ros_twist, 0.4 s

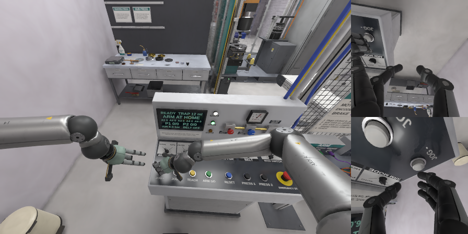R 486 76 979, 42 45 -79, -73 68 1, 36, tips 0 -28 145, 23 26 147, 0 26 146, -23 26 147. L 451 253 1080, 34 0 -94, 0 100 0, 30, tips 0 25 145, 23 -101 131, 0 -23 147, -23 -99 132. Base. Head 0 42. Camera 139 1 1638, 74 0 -67, 0 -100 0

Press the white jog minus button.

right_twist: {linear: {x: 0.000, y: -0.003, z: 0.000}, angular: {x: 0.00, y: 0.00, z: 0.00}}
right_gripper: {position: 0.036}
right_thumb: {thumb_x: 0.000, thumb_y: 0.000, thumb_z: 0.000}
right_index: {index_x: 0.000, index_y: 0.000, index_z: 0.000}
right_middle: {middle_x: 0.000, middle_y: 0.000, middle_z: 0.000}
right_ring: {ring_x: 0.000, ring_y: 0.000, ring_z: 0.000}
left_twist: {linear: {x: 0.000, y: -0.001, z: 0.000}, angular: {x: 0.00, y: 0.00, z: 0.00}}
left_gripper: {position: 0.030}
left_thumb: {thumb_x: 0.000, thumb_y: 0.000, thumb_z: 0.000}
left_index: {index_x: 0.000, index_y: 0.000, index_z: 0.000}
left_middle: {middle_x: 0.000, middle_y: 0.000, middle_z: 0.000}
left_ring: {ring_x: 0.000, ring_y: 0.000, ring_z: 0.000}
cmd_vel: {linear: {x: 0.000, y: 0.000}, angular: {z: 0.000}}
head: {pan: 0.00, tilt: 0.00}
